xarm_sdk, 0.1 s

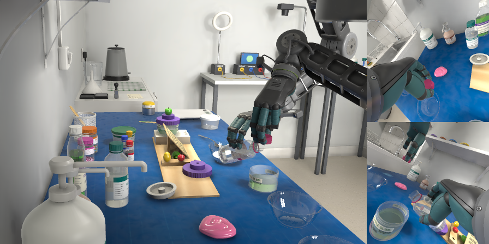R 256 -90 98, 39 35 -85, 74 43 52, 44, tips 16 16 124, 22 75 126, 4 74 125, -12 71 122. L 269 87 188, 0 0 -100, -67 -75 0, 25, tips 15 -30 124, 24 -68 125, 6 -71 125, -10 -43 56. Base. Camera 584 889 433, -15 -96 -25, -99 14 3
right.set_servo_cartesian([256.2, -89.8, 98.3, 148.7, -5.0, 123.4])
right.set_gripper_position(387)
right.move_thumb(16.1, 15.9, 124.4)
right.move_index(21.5, 75.0, 125.6)
right.move_middle(3.8, 74.3, 125.4)
right.move_ring(-12.3, 71.2, 121.6)
left.set_servo_cartesian([269.1, 87.3, 187.6, -180.0, 0.0, -41.7])
left.set_gripper_position(219)
left.move_thumb(14.7, -29.5, 123.9)
left.move_index(23.8, -67.9, 125.2)
left.move_middle(5.6, -70.7, 125.1)
left.move_ring(-9.8, -42.6, 56.2)
base.move(0.0, 0.0, 0.0)

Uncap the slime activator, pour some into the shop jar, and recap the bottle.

right.set_servo_cartesian([256.3, -89.9, 98.7, 148.7, -4.9, 123.4])
right.set_gripper_position(255)
right.move_thumb(18.0, 54.0, 113.4)
right.move_index(20.8, 53.1, 120.3)
right.move_middle(4.1, 62.6, 122.0)
right.move_ring(-11.1, 67.4, 120.4)
left.set_gripper_position(89)
left.move_thumb(15.6, -44.6, 119.2)
left.move_index(22.4, -59.8, 123.5)
left.move_middle(6.1, -63.6, 123.4)
left.move_ring(-9.8, -41.9, 56.9)
base.move(-0.1, 0.0, 0.0)
